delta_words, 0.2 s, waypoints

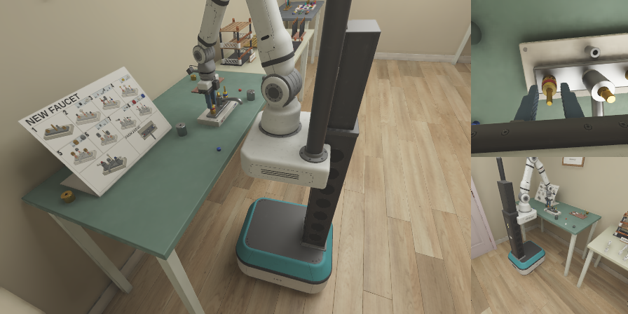R -149 507 989, -1 100 1, 38 0 92, 32. Base. Camera 1457, -5 64 76, 100 8 0

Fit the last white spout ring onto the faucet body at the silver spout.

R right 1 up 14
